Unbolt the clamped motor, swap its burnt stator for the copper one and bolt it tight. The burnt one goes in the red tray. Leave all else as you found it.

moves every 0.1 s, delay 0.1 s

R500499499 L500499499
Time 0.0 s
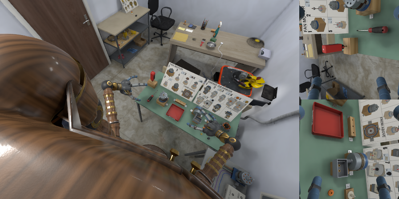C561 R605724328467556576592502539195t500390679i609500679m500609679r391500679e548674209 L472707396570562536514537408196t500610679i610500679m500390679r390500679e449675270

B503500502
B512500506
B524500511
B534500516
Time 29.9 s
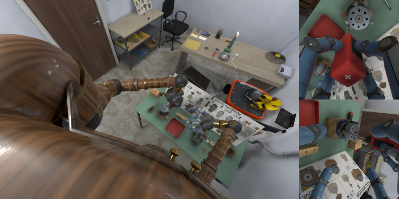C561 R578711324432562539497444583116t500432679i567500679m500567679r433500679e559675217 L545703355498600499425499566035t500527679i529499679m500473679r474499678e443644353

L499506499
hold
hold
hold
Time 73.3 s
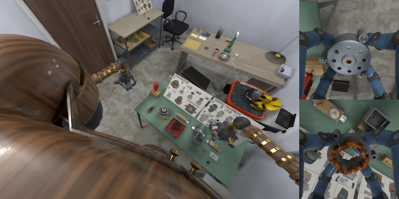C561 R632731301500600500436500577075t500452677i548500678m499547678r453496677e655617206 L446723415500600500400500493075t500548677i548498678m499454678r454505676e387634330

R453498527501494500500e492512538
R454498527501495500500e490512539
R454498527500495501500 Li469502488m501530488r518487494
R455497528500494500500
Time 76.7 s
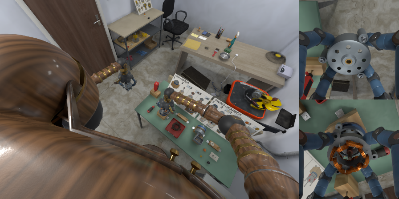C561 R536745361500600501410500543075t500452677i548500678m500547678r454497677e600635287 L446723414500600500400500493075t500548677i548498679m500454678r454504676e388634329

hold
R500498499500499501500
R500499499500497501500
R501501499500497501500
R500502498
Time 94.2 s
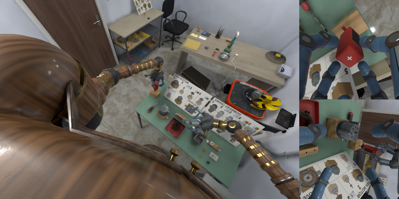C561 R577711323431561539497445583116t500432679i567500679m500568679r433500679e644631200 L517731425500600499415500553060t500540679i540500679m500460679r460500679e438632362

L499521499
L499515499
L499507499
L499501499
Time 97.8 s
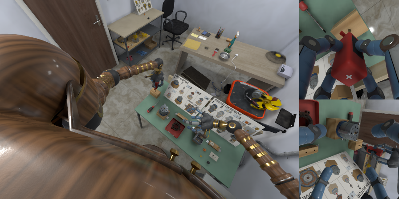C561 R577711323431561539497445583116t500432679i567500679m500568679r433500679e644631199 L517731425499600501415499552035t500529678i529500678m500475678r474500678e439633361

L500461499e494487509
L500457499e494485509
L500451498e493484510
L500449492e491485509
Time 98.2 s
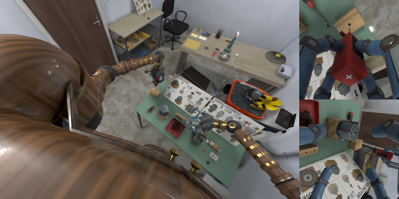C561 R577711323431561539497445583116t500432679i567500679m500568679r433500679e644631199 L517710425500600501415499552035t500529678i529500678m500475678r474500678e432626365

L501452483e490488506
L502464468e490496500
L504478455e490505493
L505490448e492512489
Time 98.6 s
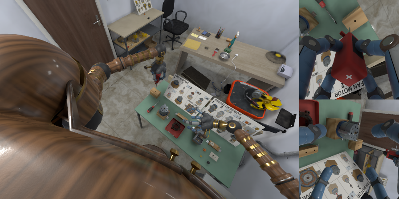C561 R577711323431561539497445583116t500432679i567500679m500568679r433500679e644631199 L518696415500600501415499552035t500529678i529500678m500475678r474500678e427624365

L505496447e494514488
L505500446e496515487
L505500446e498515487
L505500446e499515487
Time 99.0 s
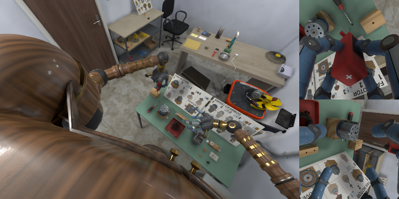C561 R578711323431561539497445583116t500432679i567500679m500568679r433500679e644631200 L521694393500600501415499552035t500529678i529500678m500475678r474500678e422630359

L505499445e501515488
L505499447e502511491
L505500449t500472483i459499472r542501470e501498501
L504501458e501495504
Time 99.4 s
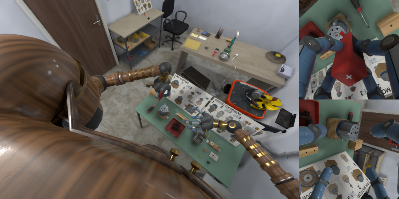C561 R578711323431561539497445583116t500432679i567500679m500568679r433500679e644631200 L523694370500600501415499552035t500529678i529500678m500475678r474500678e420636353

L502504468e503502500
L501509481
L500511492
L499507498
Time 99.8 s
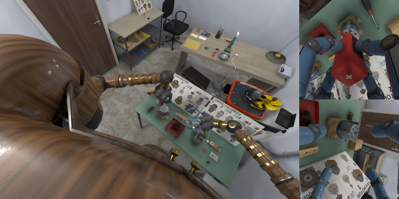C561 R578711324431561539497445583116t500432679i567500679m500568679r433500679e644631200 L524697359500600501415499552035t500529678i529499678m500475678r474500678e420637353

hold
hold
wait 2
L499499499
L499500499
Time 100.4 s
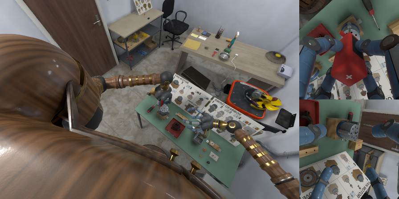C561 R578711324431561539497445583116t500432679i567500679m500568679r433500679e644631200 L524699358500600500415500552035t500529678i529499678m500475678r474500678e420637352

hold
hold
hold
L500501499500500499500
L499503499500500497500
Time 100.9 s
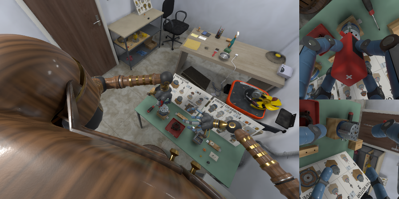C561 R578711324431561539497445583116t500432679i567500679m500568679r433500679e644631200 L524699358500600500415500552035t500529678i529499678m500475678r474500678e420637352

hold
L499499499
L499500499
L499501499
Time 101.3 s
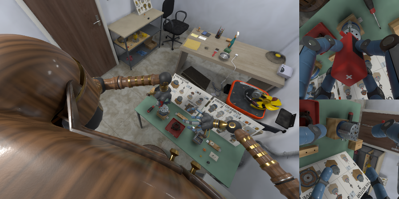C561 R578711324431561539497444583116t500432679i567500679m500568679r433500679e644631200 L524700358502600500415502552035t500529678i529499678m500475678r474500678e419638351

L499502499
L499503499
L499502499
L499501499
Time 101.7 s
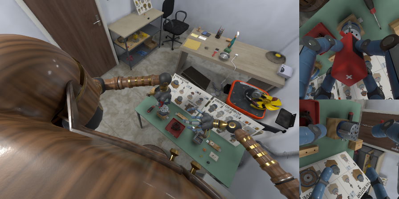C561 R578711324431561539497445583116t500432679i567500679m500568679r433500679e644631200 L524702358502600500415502552035t500529678i529499678m500475678r474500678e418638351

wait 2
L499501499
L499503499
L499504499
hold
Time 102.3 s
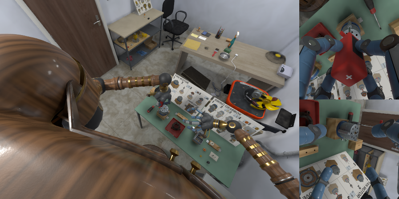C561 R578711324431561539497444583116t500432679i567500679m500568679r433500679e644631200 L524703359502600500415502552035t500529678i529499678m500475678r474500678e419639351

L499505499
hold
hold
hold
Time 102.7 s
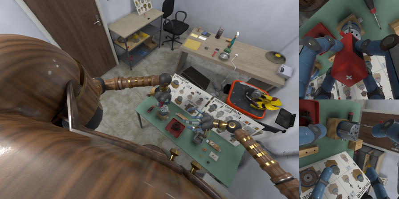C561 R578711324431561539497444583116t500432679i567500679m500568679r433500679e644631201 L524703359502600500415502552035t500529677i528499677m500475678r474500678e419639351

L499505499i459499472m501540472
hold
hold
L498505499
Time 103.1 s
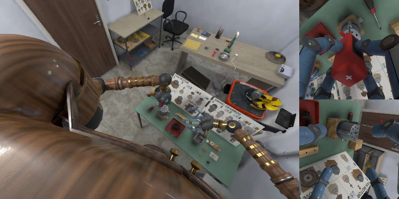C561 R578711324431561539497444583116t500432679i567500679m500568679r433500679e644631200 L524703359502600500415502552035t500529677i528499677m500475678r474500678e419639351

hold
L499505499
L499505499
hold
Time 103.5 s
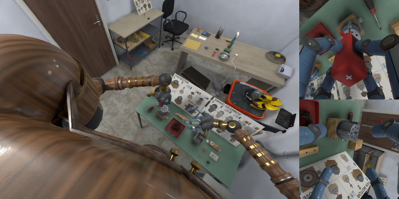C561 R578711324431561539497444583116t500432679i567500679m500568679r433500679e644631200 L524703359502600500415502552035t500529677i528499677m500475678r474500678e419639351

hold
L499506499
hold
hold
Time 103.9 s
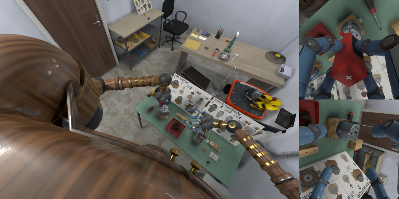C561 R578711324431561539497444583116t500432679i567500679m500568679r433500679e644631200 L525703359502600500415502552035t500529677i528499677m500475678r474500678e419639351

hold
L498505500
hold
hold
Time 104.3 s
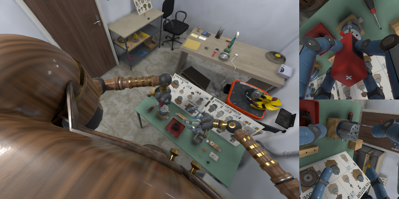C561 R578711324431561539497444583116t500432679i567500679m500568679r433500679e644631201 L524703359502600500415502552035t500529677i529499677m500475678r474500678e419639351

L499506499
hold
Lm501539473
hold
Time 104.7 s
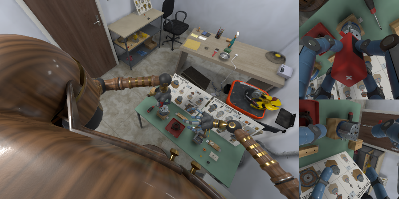C561 R578711324431561539497444583116t500432679i567500679m500568679r433500679e644631201 L525704359502600500415502552035t500529677i528499677m500475678r474500678e419639351

hold
hold
hold
hold
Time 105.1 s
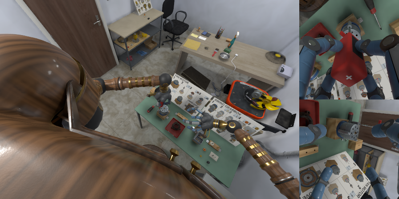C561 R578711324431561539497444583116t500432679i567500679m500568679r433500679e644631201 L525704359502600500415502552035t500529677i528499677m499475678r474500678e419639351

hold
Li460501473m504540473r543498470
L499505499i461503473m507540472
Lt500473484i462506474m510539473r545495469
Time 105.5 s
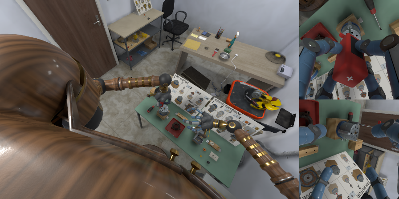C561 R578711324431561539497444583116t500432679i567500679m500568679r433500679e645631201 L525704359502600500414502551035t500529677i526495677m494475678r472503678e419639350

L499505500
L499506500i463508474m512539472r545493468
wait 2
Li463509474m513539472r545492468
hold
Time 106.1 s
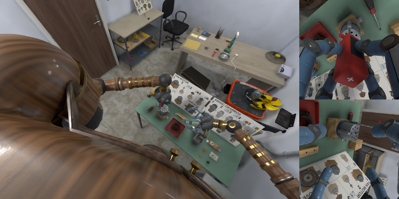C561 R578711324431561539497444583116t500432679i567500679m500568679r433500679e644631201 L525704359502600501414502550035t500529677i525495676m494475677r472503678e419639350

L498506499i463510474m514539472r545491468
hold
Lt499473484i463511474r545490467
hold
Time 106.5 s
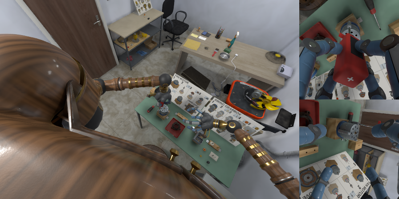C561 R578711324431561539497444583116t500432679i567500679m500568679r433500679e644631201 L525704359502600501414502550035t500529677i525495676m494475678r472503678e419639350

L498505499499502500500t499473484i463512474m515539472r545489467
L498503499499500500500
L498501500499498500500
L498501498500496500500
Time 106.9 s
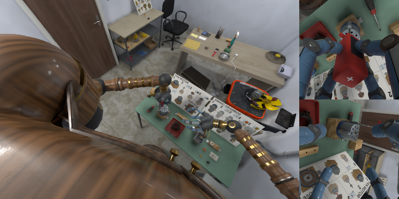C561 R578711324431561539497445583116t500432679i567500679m500568679r433500679e644631200 L524704359503600500412502547035t500529677i526497677m496474678r472501678e419640349

L499501499500494501500t499473485i462512474m514540472r545489468
L499501499499494501500t499473484r545490467
L499501498500495500500
hold
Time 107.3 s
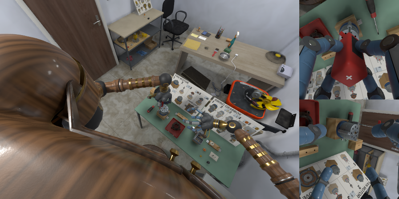C561 R578711324431561539497445583116t500432679i567500679m500568679r433500679e644631200 L524704359502600500407502536035t500529677i529500678m501475678r474499678e419642347

L498499498
L498493499t499473484i459507473m508540472r542492469
L500487501500503500500
L504483505500504500500t500472483i458500472m499540471r541501471
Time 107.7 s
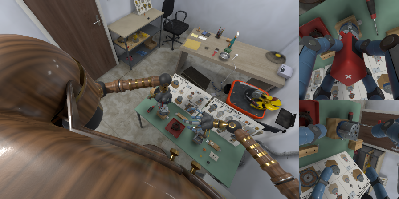C561 R578711323431561539497445583116t500432679i567500679m500568679r433500679e644631200 L524703358502600500407502536035t500529678i529500678m501474678r475499678e419642346

L509481511501506499500
L518481521501508499500
L524493525500510500500
L525500525500510500500
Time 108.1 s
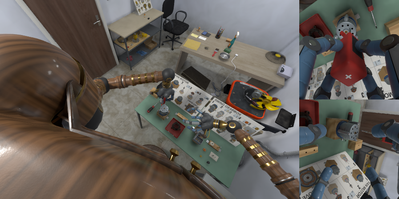C561 R578711324431561539497444583116t500432679i567500679m500568679r433500679e645631200 L532699367502600499411502545035t500529678i529500678m500475678r475500678e428638355

L519501523500508499500
L511504515500505499500
L504504507
hold
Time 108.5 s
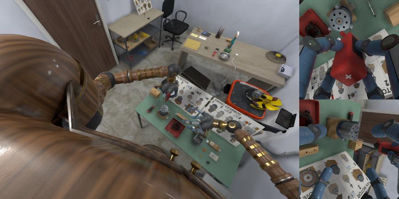C561 R577711323431561539497445583116t500432679i567500679m500568679r433500679e644631199 L537700373502600498415502553035t500529678i529500678m500475678r474500678e432635358

hold
L499499499
hold
hold
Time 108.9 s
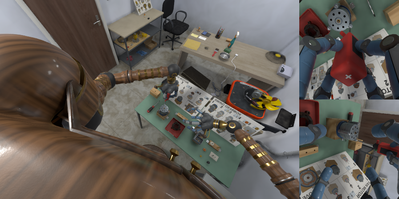C561 R578711323431561539497444583116t500432679i567500679m500568679r433500679e644631200 L538701374502600499415502552035t500529678i529500678m500475678r474500678e433635359

L499501500
L498502500
L498503499
L498502499
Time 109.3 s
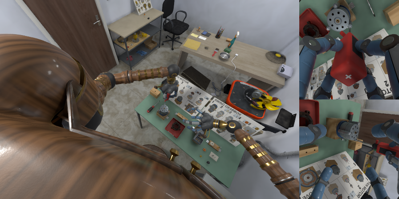C561 R577711323431561539497445583116t500432679i567500679m500568679r433500679e644631200 L538702374502600499415502553035t500529678i529500678m500475678r474500678e433635358

L498501499
L499501499
hold
hold
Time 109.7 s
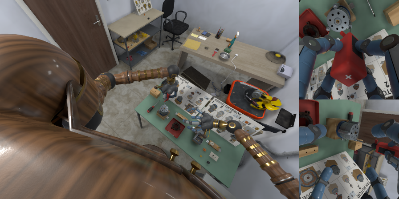C561 R578711323431561539497444583116t500432679i567500679m500568679r433500679e644631200 L538703374502600499415502553035t500529678i529500678m500475678r475500678e433636358

hold
hold
L498503499
L498504499
L499505499
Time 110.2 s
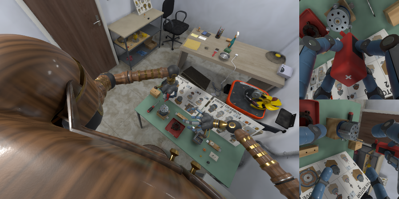C561 R578711324431561539497444583116t500432679i567500679m500568679r433500679e644631200 L538703374502600499415502552035t500529677i529499678m500475678r474500678e433636358

L499505499
hold
hold
L498506499
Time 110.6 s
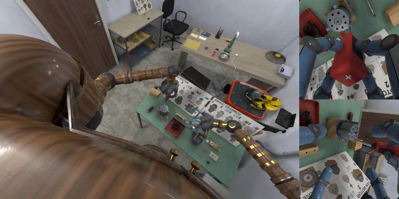C561 R578711324431561539497444583116t500432679i567500679m500568679r433500679e644631200 L538703375502600499415502552035t500529677i529499678m500475678r475499678e433636358

hold
hold
hold
hold
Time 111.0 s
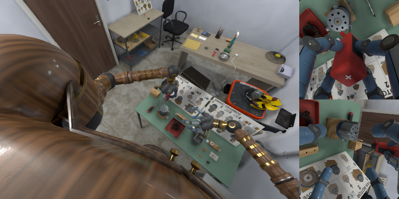C561 R578711324431561539497444583116t500432679i567500679m500568679r433500679e644631200 L538703375502600499415502552035t500529677i529499678m500475678r474499678e433636358

L499506499
hold
hold
hold
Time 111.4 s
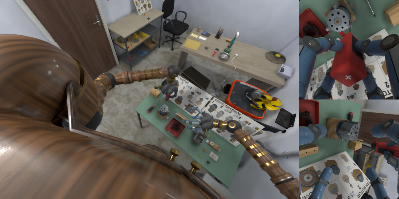C561 R578711324431561539497444583116t500432679i567500679m500568679r433500679e644631200 L538703375502600499415502552035t500529677i529499678m500475678r475499678e433636358

hold
hold
L498506499
hold
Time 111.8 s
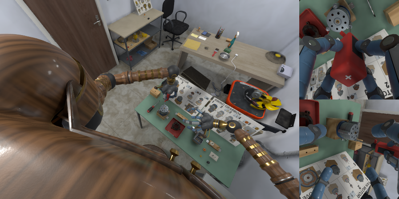C561 R578711324431561539497444583116t500432679i567500679m500568679r433500679e644631200 L538703375502600499415502552035t500529677i529499678m500475678r475499678e433636358

hold
hold
L499506499
hold
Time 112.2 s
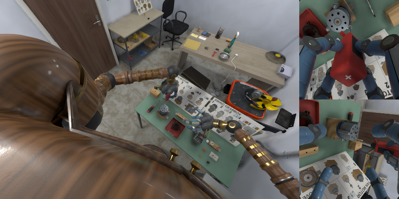C561 R578711324431561539497444583116t500432679i567500679m500568679r433500679e644631200 L538704375502600499415502553035t500529677i529499678m500475678r475499678e433636358

hold
hold
L498506499i459502473m502540472r541499471
hold
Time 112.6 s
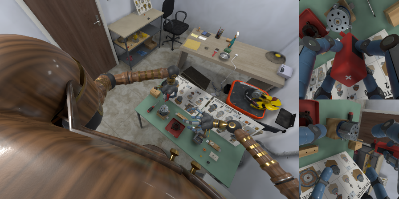C561 R578711324431561539497444583116t500432679i567500679m500568679r433500679e644631200 L538704375502600499415502552035t500529677i528498678m499475678r474500678e433636358

hold
hold
hold
L501506500499502501500
Li463506474r544495469
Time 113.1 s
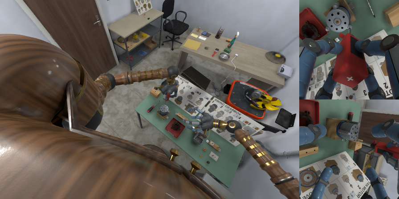C561 R578711324431561539497444583116t500432679i567500679m500568679r433500679e644631201 L538704375502600500414502551035t500529677i526495677m494475677r472503678e433637358

hold
hold
L498503499499500500500
L498501499499497500500i463507475m509540471
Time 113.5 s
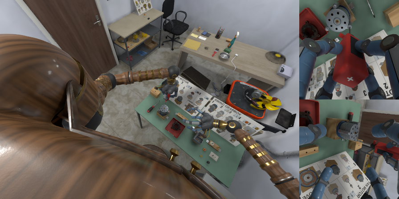C561 R578711324431561539497444583116t500432679i567500679m500568679r433500679e644631201 L538704375502600499414502551035t500529677i526495677m494475677r472503678e434636358

L498501499499494500500
L499501498500492500500
L499501498500492500500
L499501498500493500500
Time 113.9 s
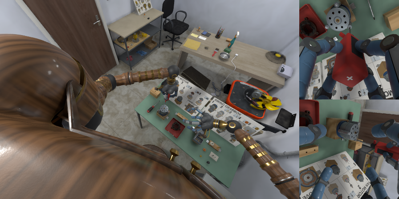C561 R578711323431561539497445583116t500432679i567500679m500568679r433500679e644631200 L538704375502600499409502542035t500529677i527497677m497475678r473501678e434638356

L498501499500495500500t499472483i461504473m504540471
L499500499
L499495499
L499488498i459502472m501540471r542499471
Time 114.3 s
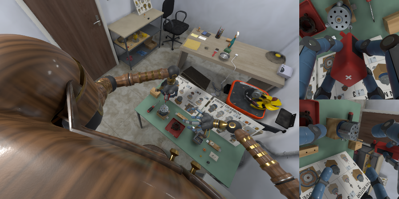C561 R578711324431561539497444583116t500432679i567500679m500568679r433500679e644631200 L538704374502600499406502535035t500529677i528499678m499475678r474500678e434639355

L501485494500502500500
L503488486500504500500
L506493476499507500500i459501472r542500471
L508496467499509499500
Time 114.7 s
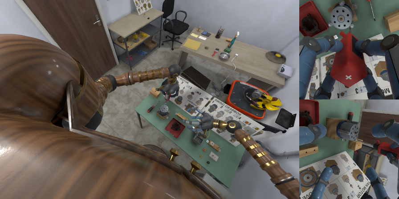C561 R577711323431561539497445583116t500432679i567500679m500568679r433500679e644631199 L539699370501600499408502539035t500529677i528499678m499475678r474500678e435639356

L509498465499509499500
L509499467500508500500
L505502477500506500500
L503504488499504500500i459500472m500540471r542501471
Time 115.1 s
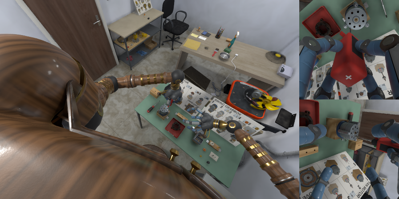C561 R578711323431561539497444583116t500432679i567500679m500568679r433500679e644631200 L543699358502600498413503550035t500529677i528499678m499475678r474500678e438640355

L500503496
hold
hold
hold
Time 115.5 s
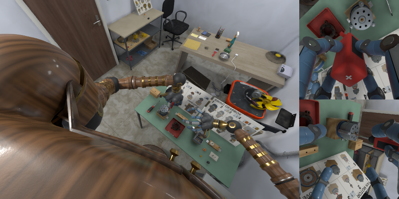C561 R577711323431561539497445583116t500432679i567500679m500568679r433500679e644631200 L544700354502600497415503553035t500529677i528498678m498475678r474501678e439641354

hold
Li459499472m500540471r542502471
L500499499501500500500
L499499499502500499500
